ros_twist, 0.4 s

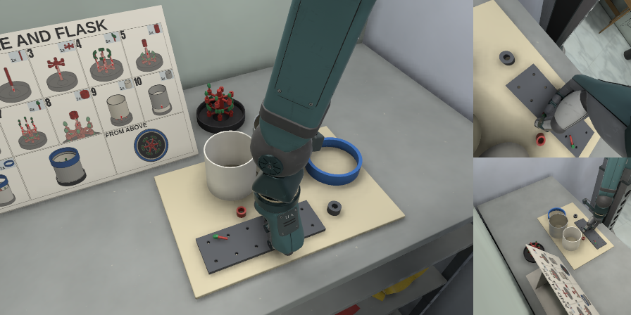R 429 218 16, 60 -2 -80, -80 2 -60, 8, tips 21 16 125, 20 38 112, 6 40 64. Base. Camera 131 447 573, 61 -34 -72, -50 -87 -1

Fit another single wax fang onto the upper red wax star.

twist: {linear: {x: 0.000, y: 0.001, z: -0.001}, angular: {x: 0.00, y: 0.00, z: 0.00}}
gripper: {position: 0.006}
thumb: {thumb_x: -0.003, thumb_y: 0.009, thumb_z: 0.000}
index: {index_x: 0.000, index_y: 0.000, index_z: 0.000}
middle: {middle_x: 0.000, middle_y: 0.000, middle_z: 0.000}
cmd_vel: {linear: {x: 0.000, y: 0.000}, angular: {z: 0.000}}
